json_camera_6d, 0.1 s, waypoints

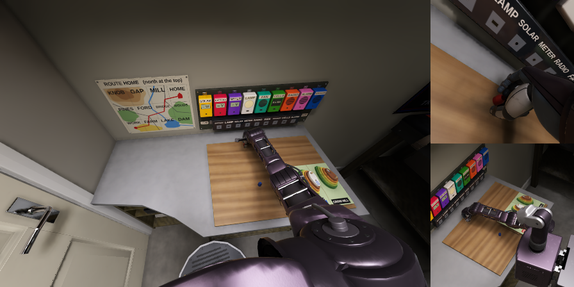R 175 2 850, 0 64 76, 6 -76 64, 29, tips 13 19 105, 18 59 105, 3 60 105, -10 61 102, -23 62 92. Base. Head -17 50. Camera 680, 0 -64 -77
{"arm": {"position": [0.175, 0.002, 0.850], "rotation": [-0.998, -0.043, 0.040, 0.058, -0.763, 0.643], "gripper": 0.029, "thumb": [0.013, 0.019, 0.105], "index": [0.018, 0.059, 0.105], "middle": [0.003, 0.060, 0.105], "ring": [-0.010, 0.061, 0.102], "little": [-0.023, 0.062, 0.092]}, "base": [0.000, 0.000, 0.000], "head": [-0.297, 0.871]}

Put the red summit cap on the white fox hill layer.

{"arm": {"position": [0.175, 0.002, 0.850], "rotation": [-0.998, -0.048, 0.039, 0.061, -0.764, 0.642], "gripper": 0.022, "thumb": [0.013, 0.025, 0.105], "index": [0.018, 0.055, 0.105], "middle": [0.003, 0.056, 0.105], "ring": [-0.010, 0.056, 0.102], "little": [-0.023, 0.057, 0.092]}, "base": [0.000, 0.000, 0.000], "head": [-0.292, 0.871]}
